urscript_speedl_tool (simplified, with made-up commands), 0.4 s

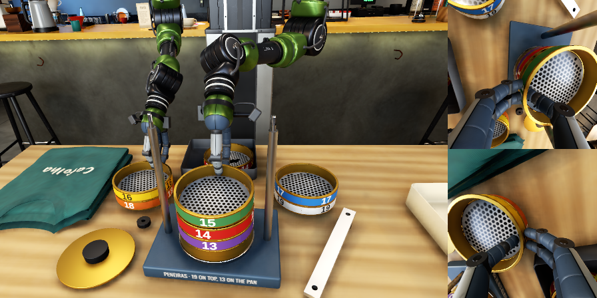R -205 424 708, -6 98 -21, 29 21 93, 9, tips 0 -14 145, 12 12 147, -12 12 147. L -20 332 524, -2 98 -19, -12 -19 -97, 0, tips 0 8 144, 12 -6 146, -12 -6 146. Base. Camera 485, -1 48 88, 100 3 0

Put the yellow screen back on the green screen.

right: speedl(in_tool([0.002, 0.003, 0.009, 0.00, 0.00, 0.00]), a=5)
right: rq_move(255)
right: set_thumb([0.000, 0.014, 0.000])
right: set_index([0.000, 0.002, 0.001])
right: set_middle([0.000, 0.002, 0.001])
left: speedl(in_tool([0.001, -0.007, 0.025, -0.12, -0.01, 0.00]), a=5)
left: rq_move(255)
left: set_thumb([0.000, 0.055, 0.042])
left: set_index([0.000, -0.045, 0.030])
left: set_middle([0.000, -0.044, 0.029])
set_base([0.000, 0.000, 0.000])
